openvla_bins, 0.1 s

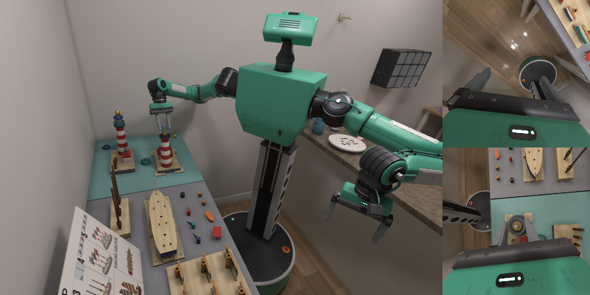R -286 -102 1191, 17 98 4, -89 17 -42, 36. L 357 220 652, -7 86 50, -82 -34 46, 110. Base. Camera 782, 7 -86 -50

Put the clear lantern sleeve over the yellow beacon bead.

128 130 130 128 128 128 75 128 128 128 128 128 128 255 128 128 128
